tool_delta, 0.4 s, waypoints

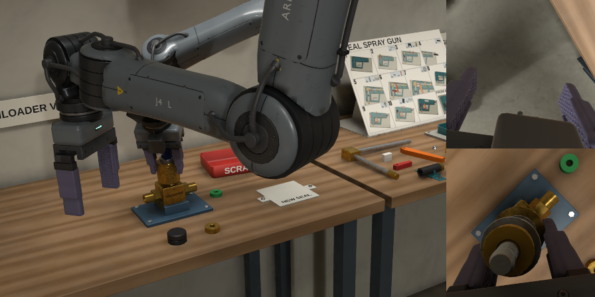R -150 458 1217, 5 93 37, 99 0 -13, 49. L -219 350 828, 0 100 0, 34 0 94, 94. Base. Camera 1421, -2 33 94, 100 5 0

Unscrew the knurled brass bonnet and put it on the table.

R505506502540501401490 L501501500500500500500 B500500500
